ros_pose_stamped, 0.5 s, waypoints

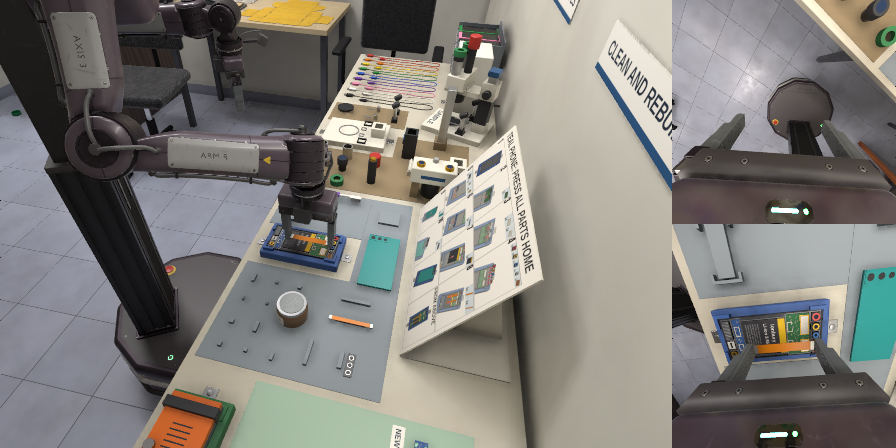R 344 -338 53, 0 0 -100, 85 -53 0, 85. L 268 148 163, 0 0 -100, 0 -100 0, 110. Base. Camera 200 -932 652, 24 70 -68, 95 -30 2
right_pose: {position: {x: 0.3439, y: -0.3375, z: 0.0532}, orientation: {x: 0.876, y: 0.483, z: 0.001, w: 0.000}}
right_gripper: {position: 0.0846}
left_pose: {position: {x: 0.2685, y: 0.1483, z: 0.1631}, orientation: {x: -1.000, y: 0.000, z: 0.001, w: 0.000}}
left_gripper: {position: 0.1100}
base: {forward: 0.0000, left: 0.0000, turn_left: 0.000}

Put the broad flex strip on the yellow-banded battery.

right_pose: {position: {x: 0.3308, y: -0.3027, z: 0.0440}, orientation: {x: 0.876, y: 0.483, z: 0.001, w: -0.002}}
right_gripper: {position: 0.0822}
left_pose: {position: {x: 0.2683, y: 0.1488, z: 0.1631}, orientation: {x: -1.000, y: 0.000, z: 0.000, w: 0.000}}
